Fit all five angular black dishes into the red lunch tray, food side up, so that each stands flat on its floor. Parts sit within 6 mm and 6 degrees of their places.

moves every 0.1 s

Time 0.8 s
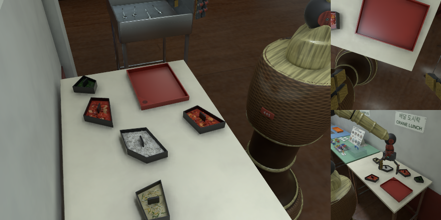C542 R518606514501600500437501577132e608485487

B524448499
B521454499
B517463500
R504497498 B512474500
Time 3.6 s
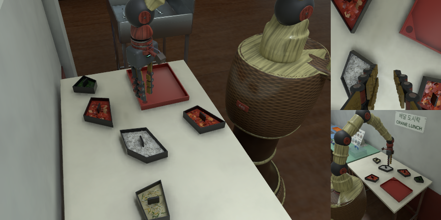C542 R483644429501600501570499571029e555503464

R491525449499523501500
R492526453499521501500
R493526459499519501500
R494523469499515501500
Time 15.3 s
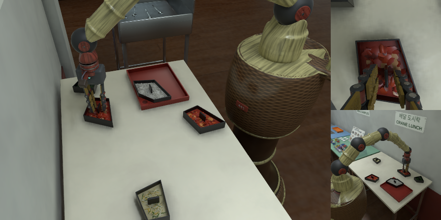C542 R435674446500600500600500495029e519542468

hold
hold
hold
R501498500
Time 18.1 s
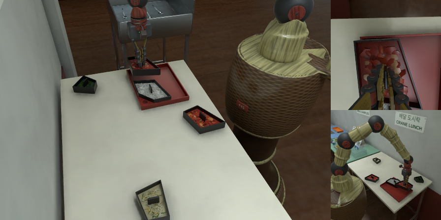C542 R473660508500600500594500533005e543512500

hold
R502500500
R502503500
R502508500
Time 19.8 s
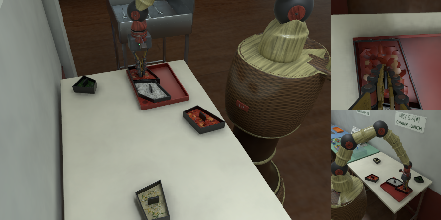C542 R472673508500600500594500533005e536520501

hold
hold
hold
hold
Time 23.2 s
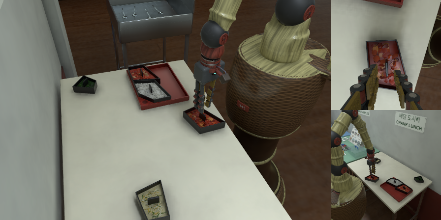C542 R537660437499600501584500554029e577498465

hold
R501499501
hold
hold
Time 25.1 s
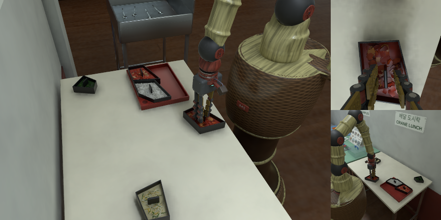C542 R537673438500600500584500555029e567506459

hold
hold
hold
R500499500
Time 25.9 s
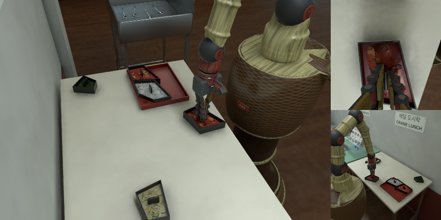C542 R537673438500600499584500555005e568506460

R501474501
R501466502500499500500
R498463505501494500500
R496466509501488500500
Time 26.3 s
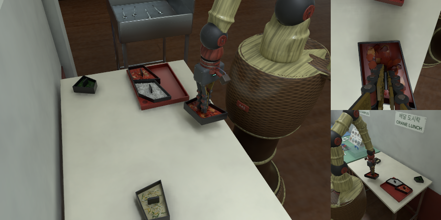C542 R537661438500600500582500558005e576498466

R492474512500480500500
R490482517500472499500
R488490521501465500500
R487496523501461500500
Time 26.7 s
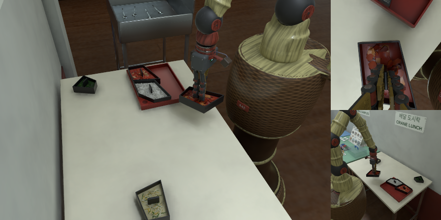C542 R532653445500600499553501585005e580494472

R487498524501459500500
R487498524501459501500
R487498524501459501500
R487498524501459501500
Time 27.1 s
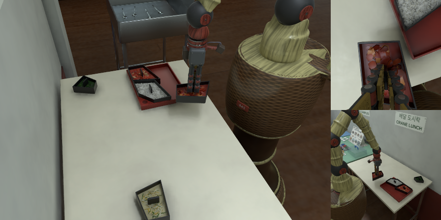C542 R526653455501600500494500600005e577494476

R486498524501458500500
R486498524501458500500
R486498524501459501500
R487498524501459501500
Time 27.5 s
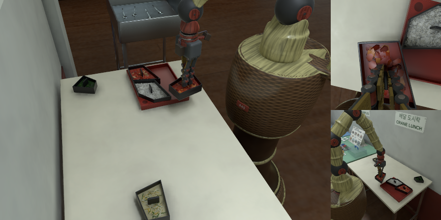C542 R520653465501600500437500578005e574495480

R488498523501459501500
R487498523501459500500
R487500523501459500500
R488503523500459500500
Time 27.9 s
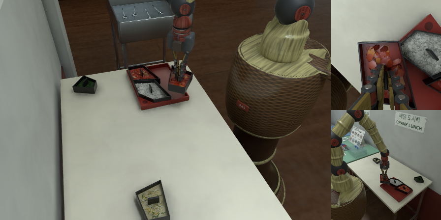C542 R514653475501600500404500527005e570496484

R489506521500463501500
R490507518501468501500
R493507514501475501500
R495506510501481500500
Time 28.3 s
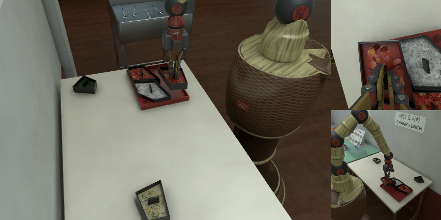C542 R508657482500600500402500479005e565499487

R498505506501488500500
R500502503500493501500
R500499501
hold
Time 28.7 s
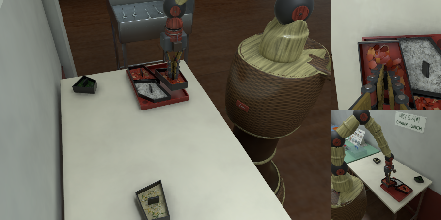C542 R507659484500600500406500466005e563500488

hold
hold
hold
R502497499
hold
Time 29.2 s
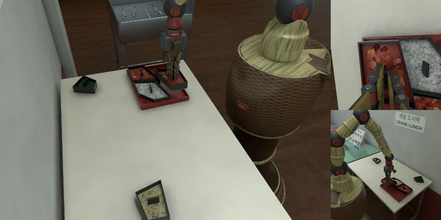C542 R508659484500600500406500467005e563500488

hold
R502498500
hold
R502499500
R502501500
R502504500
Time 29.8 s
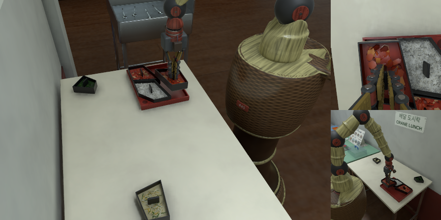C542 R508659484500600500406500467005e563500488

R502509500
R502513501
R502515500
R502514500
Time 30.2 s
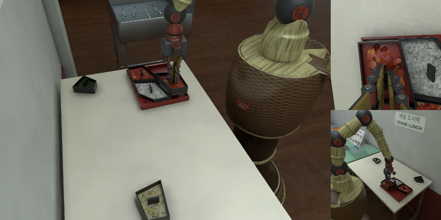C542 R508665484500600500406500467005e558504487

R502512500
R503511500
R503510499
R502508499
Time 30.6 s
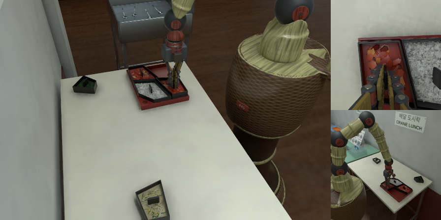C542 R509671484500600500406500467005e554507487

R502504499
R501501500
hold
hold
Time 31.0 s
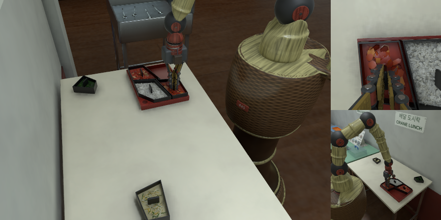C542 R509673484500600500406500467005e553508487

R502500500500500500523
hold
hold
hold
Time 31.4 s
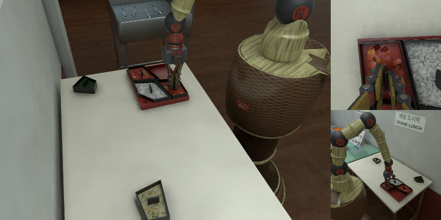C542 R509673484500600500406500467012e553509487

R501499500
hold
hold
hold
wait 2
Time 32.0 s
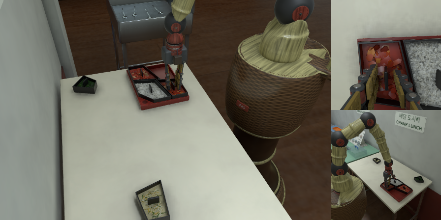C542 R509673484500600500406500467029e553509487

R501493500
R501487500
R502478500
R502473499500501500500
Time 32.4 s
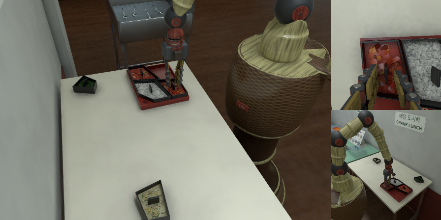C542 R509667484500600500406500467029e556505487

R500471491500503500500
R499473481500506500500
R497478468500511500500
R496485458500515499500
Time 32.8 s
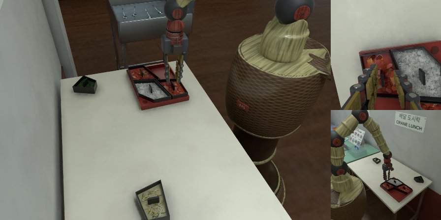C542 R508657474499600501402500479029e564500484

R493492449500518499500
R493497443499520500500
R493499440499521500500
R494499440499521500500
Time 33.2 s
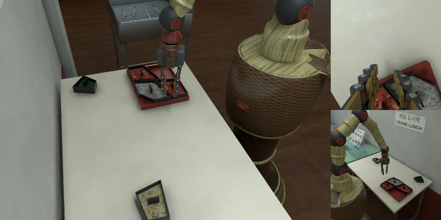C542 R505656449500600502400500509029e563501472

R493499440498521500500
R493499440498522500500
R493499440498522500500
R493499440498521500500
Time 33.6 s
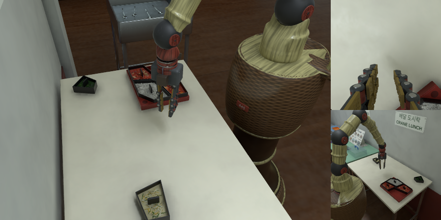C542 R502656423500600501408500540029e560505460

R492499440499521501500
R492499440499522500500
R493499440498522500500
R493499441498521500500
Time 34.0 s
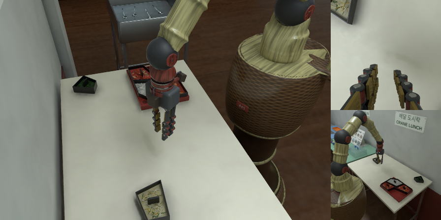C542 R500656397500600501426499567029e558512446

R492499441499521500500
R492499441499521501500
R492500441498521501500
R492502443498521500500
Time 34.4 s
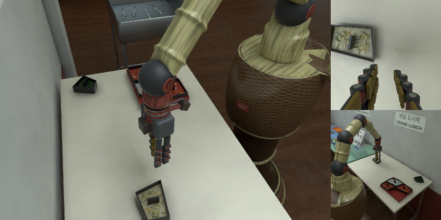C542 R497656370500600501451499587029e555521432

R493504448499519500500
R493506455499516501500
R495506465498513501500
R497505476498510500500
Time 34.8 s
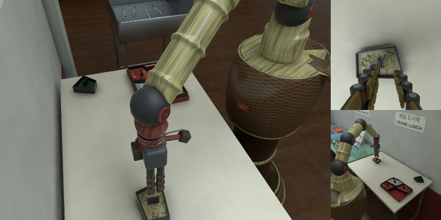C542 R495659352500600501472499596029e553532421

R498503486499506500500
R498501493499503501500
R499500497
R500499500499501500500
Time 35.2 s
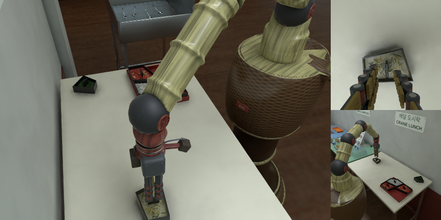C542 R494661348500600501476499597029e552536418

hold
hold
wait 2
R500498502
R500497503
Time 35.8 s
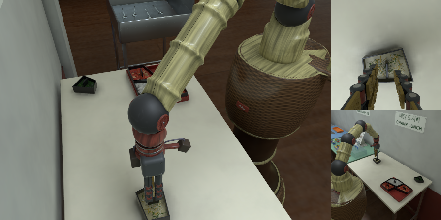C542 R494661348500600500477500597029e552536418

hold
R500498502
hold
hold
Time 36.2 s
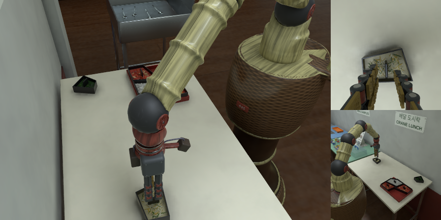C542 R494661349500600500477500597029e552536418

R501505502
R502512503
R502519503
R501520503
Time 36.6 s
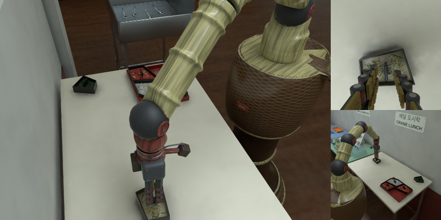C542 R494667349500600500477500597029e551538417

R501520502
R501516502499500500471
R501511502
R500506502
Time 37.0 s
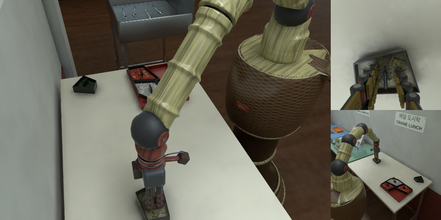C542 R495674349500600500477500597029e550543416

R500502501
hold
hold
hold
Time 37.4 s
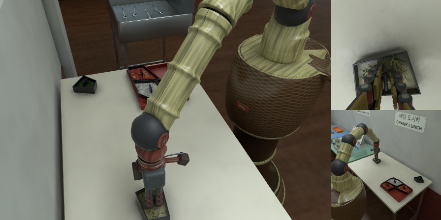C542 R495675349500600500477500597009e550543416

hold
hold
hold
hold
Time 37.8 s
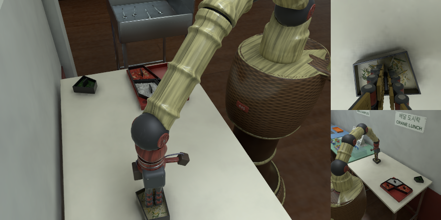C542 R495675349500600500477500597005e550543416

R500491502
R500483502
R500471501
R501465503
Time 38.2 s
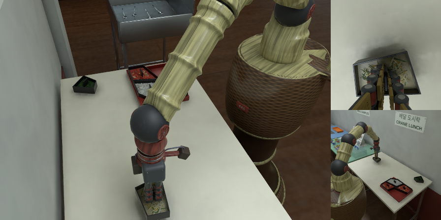C542 R495667349500600499477501597005e551539417

R501461511500497500500
R501465522501494500500
R500472535500491500500
R500481546500488500500
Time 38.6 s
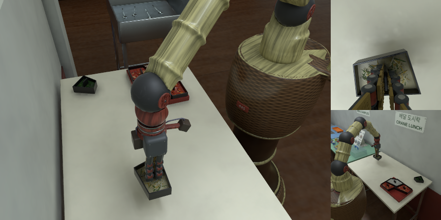C542 R494654360499600499467501594005e554527425

R501490557501485499500
R501496563501483499500
R500499565501482500500
R500498566501482500500
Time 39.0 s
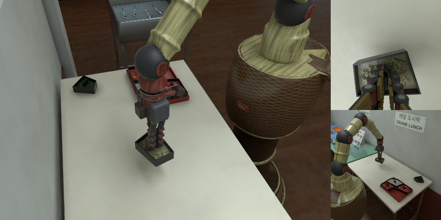C542 R494653387500600499444501583005e555516439

R501498566502482500500
R501498566502482500500
R501498565501482500500
R501498566501482500500
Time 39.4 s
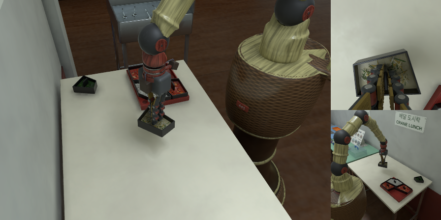C542 R493653415500600499424501565005e556509453

R500499566501482500500
R500499566501482500500
R500498565501483500500
R501498566502483500500
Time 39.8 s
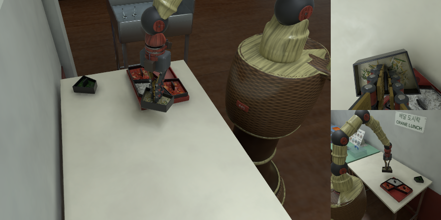C542 R492653443500600499409501542005e557505467

R501499566502482500500
R501498565502482500500
R501498565501482500500
R501498565501482500500
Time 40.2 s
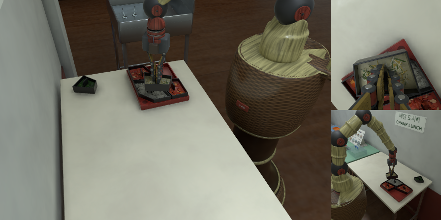C542 R492653471500600499401500516005e558502481

R501499565502482500500
R501499565502482501500
R501501565502482501500
R501503564502483500500
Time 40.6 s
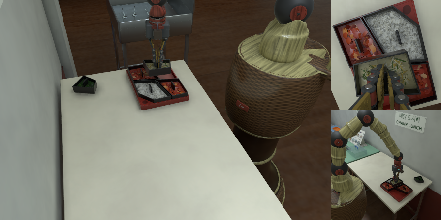C542 R492654499500600499401500489005e558502493

R501505558501484500500
R500507551501486500500
R501508540502489500500
R501508529502492500500
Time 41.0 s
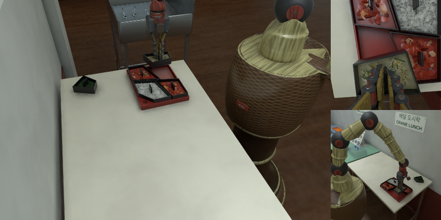C542 R491658519500600499404500471005e555505504

R501505518501495501500
R501502510501497501500
R501500504
R500499501
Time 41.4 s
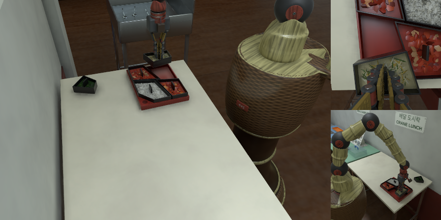C542 R491659523500600500406500467005e554507507

R500498500500500500500
hold
R501498500
R502501499
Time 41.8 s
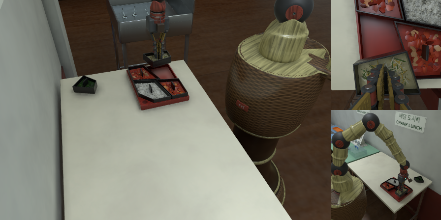C542 R491659523500600500406500467005e553507507

R502504498
R501509498
R501513499
R502515499
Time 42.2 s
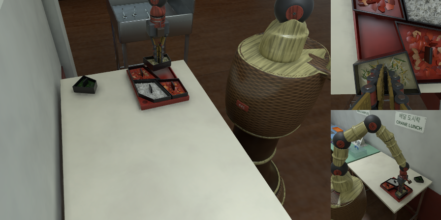C542 R491665523500600500406500467005e551509507

R502514500
R502513500
R502511500
R502510500
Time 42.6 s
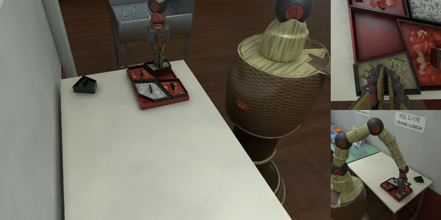C542 R491671523500600500406500467005e547513508

R501507500
R501504500
R501501500
R502500500
